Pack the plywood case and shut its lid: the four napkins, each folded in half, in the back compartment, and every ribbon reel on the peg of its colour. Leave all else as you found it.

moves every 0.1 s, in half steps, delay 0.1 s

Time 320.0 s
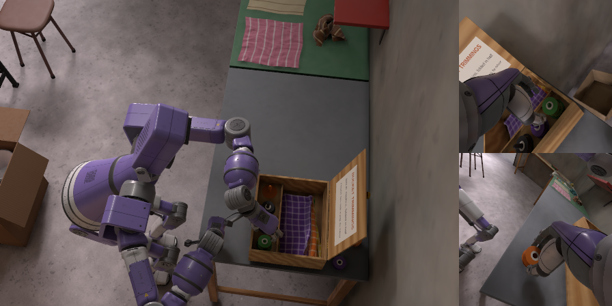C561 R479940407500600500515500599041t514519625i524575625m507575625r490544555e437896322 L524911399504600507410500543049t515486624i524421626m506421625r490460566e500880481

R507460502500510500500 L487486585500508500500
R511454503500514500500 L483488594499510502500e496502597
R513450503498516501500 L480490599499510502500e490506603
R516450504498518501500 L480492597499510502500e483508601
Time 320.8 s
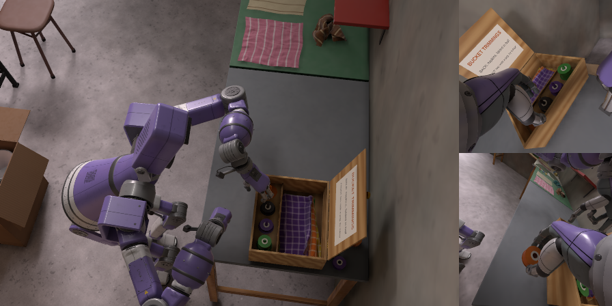C561 R484921409500600500536500593041t515519624i524575625m506574625r490544555e441889323 L517906436504600503416501554049t515486624i524421626m506421625r490460566e496883519

R523470506500524500500 L470502585499506502500
R524478510500522500500 L465502589499506502500
R527484515499524498500 L462502592499508502500
R536490523499526498500 L460502592501508502500e417502594
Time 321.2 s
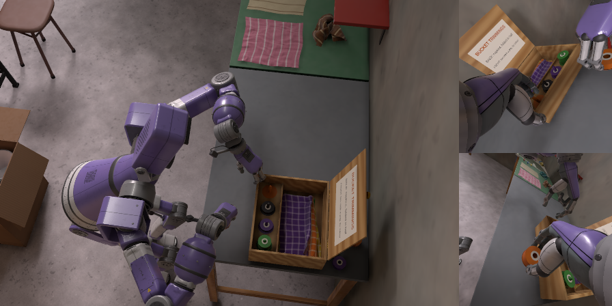C561 R489914410500600500552500586041t515519624i524575625m506574625r490544555e446886325 L510907454503600502419501558049t515486624i524421626m506421625r490460566e486886538

R544490531500528500500 L458502595501508502500
R551490540500530500500e558482536 L457502597499508502500
R555490547499532498500e563476545 L456504596499508502500
R556492551499532498500 L455504592499506502500
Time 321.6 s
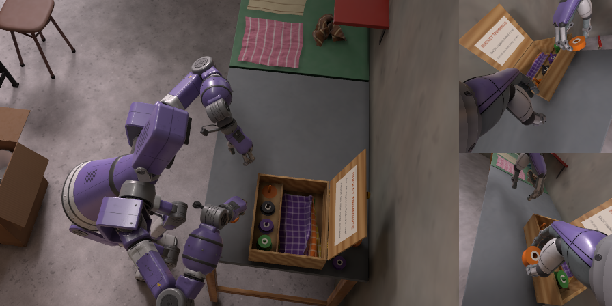C561 R498912417500600500568500573041t515519624i524575625m506574625r490544555e456883331 L501907474502600501422501563049t515486624i524421626m506421625r490460566e465887557

R561494553500534500500 L457504589499506502500
R561494555500534500500 L459502584499506502500
R559494556499532498500 L462502577501506502500
R556494553501530498500 L464502571501504502500
